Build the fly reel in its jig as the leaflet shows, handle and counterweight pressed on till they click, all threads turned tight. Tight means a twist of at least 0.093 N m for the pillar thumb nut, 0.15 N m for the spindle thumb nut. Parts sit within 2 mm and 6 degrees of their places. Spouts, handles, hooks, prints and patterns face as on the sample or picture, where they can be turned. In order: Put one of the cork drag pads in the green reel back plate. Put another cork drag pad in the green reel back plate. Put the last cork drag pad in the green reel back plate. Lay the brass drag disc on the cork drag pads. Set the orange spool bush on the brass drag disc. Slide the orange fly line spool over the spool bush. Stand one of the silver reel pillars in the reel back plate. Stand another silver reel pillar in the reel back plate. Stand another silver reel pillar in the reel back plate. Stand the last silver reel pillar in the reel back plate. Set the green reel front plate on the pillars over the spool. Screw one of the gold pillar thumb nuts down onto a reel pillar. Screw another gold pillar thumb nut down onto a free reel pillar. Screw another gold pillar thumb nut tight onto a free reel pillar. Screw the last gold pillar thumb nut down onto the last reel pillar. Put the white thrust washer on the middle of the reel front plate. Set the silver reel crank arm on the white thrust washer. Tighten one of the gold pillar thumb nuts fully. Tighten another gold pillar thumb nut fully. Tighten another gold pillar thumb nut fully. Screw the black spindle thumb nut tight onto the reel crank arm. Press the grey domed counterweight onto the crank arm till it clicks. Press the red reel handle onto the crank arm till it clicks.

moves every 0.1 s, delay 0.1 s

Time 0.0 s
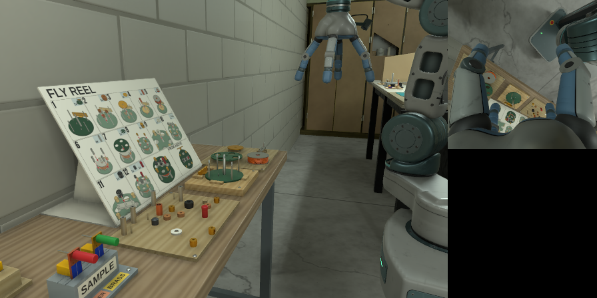C515 R574510481500600500456500410160t500407658i593500658m500593658r407500658e617477433

hold
B502500495
B508500484
B516500467
B523499451
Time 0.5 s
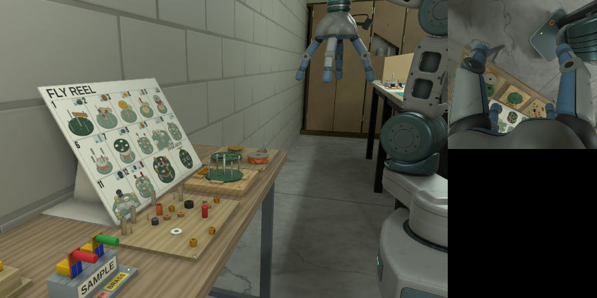C515 R575509485500600500452500413160t500407658i593500658m500593658r407500658e616477434

R500500501 B529498440
R501500501 B533498434
B534498433
B533498433
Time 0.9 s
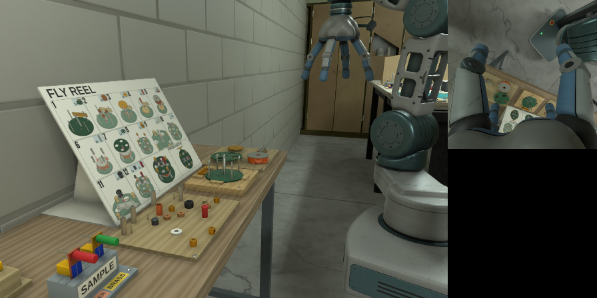C515 R583510500500600500435500424160t500407658i593500658m500593658r407500658e612477443

B530498438
B526499448
B520499462
B513499476
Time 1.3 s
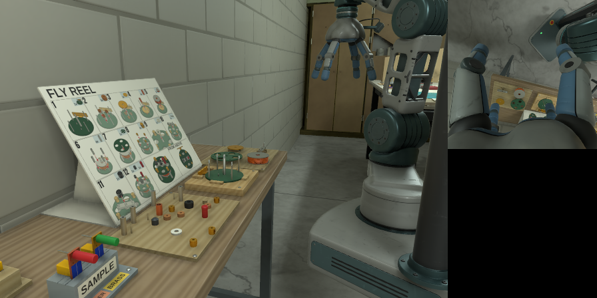C515 R591510511500600500424500435160t500407658i593500658m500593658r407500658e611477450

B505500490
R499500499
hold
hold
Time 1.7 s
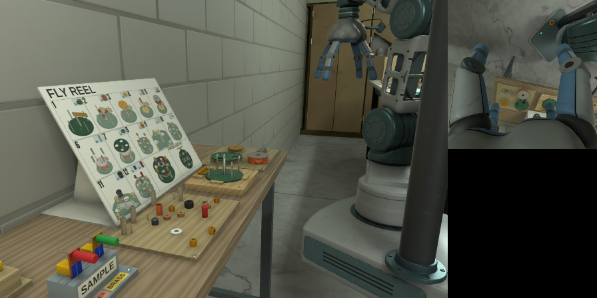C515 R592510512500600500423500437160t500407658i593500658m500593658r407500658e611477451

R500500500
hold
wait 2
R500499500
R500494500e500494500
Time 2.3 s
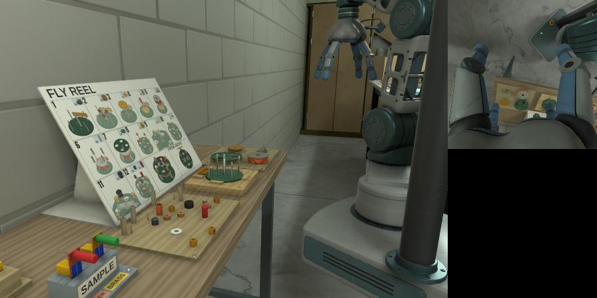C515 R592510512500600500423500436160t500407658i593500658m500593658r407500658e611477451

R500486500e500485500
R500479500e500479500
R500476500e499478501
R500477500e499479501
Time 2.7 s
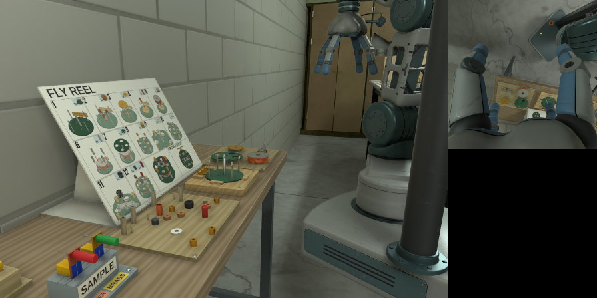C515 R592503512500600500423500437160t500407658i593500658m500593658r407500658e611469451

R500482500e501479499
R500490500e501487498
hold
hold
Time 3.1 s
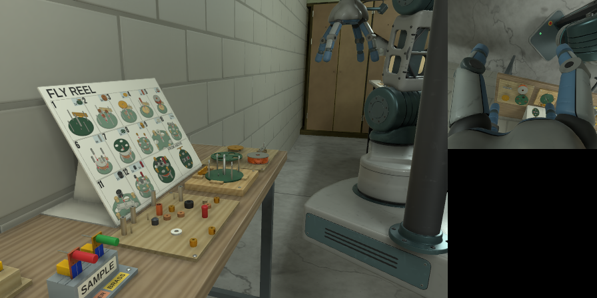C515 R592496512500600500423500437160t500407658i593500658m500593658r407500658e611464450

hold
R500500500
hold
R498501500
R491504501
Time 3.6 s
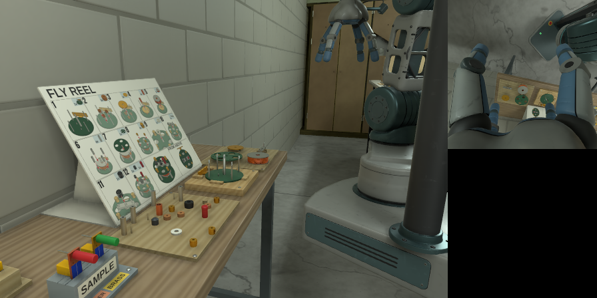C515 R592497512500600500423500437160t500407658i593500658m500593658r407500658e611464450

R481509502500499500500
R469514503500498500500
R459519501500498500500e485501503
R449524498500498500500e480501502
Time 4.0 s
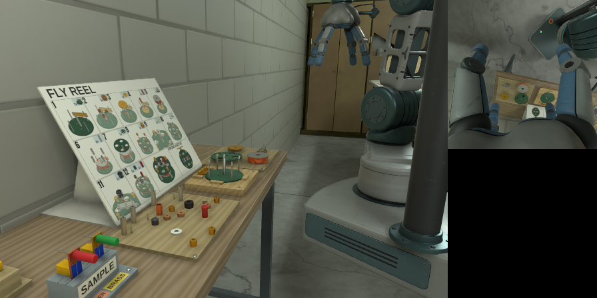C515 R582501513500600500424500435160t500407658i593500658m500593658r407500658e607464452

R441528493500497500500e479501502
R436532486500497500500e479501501
R434536479500497501500e478502499
R433538471500497501500e477502497
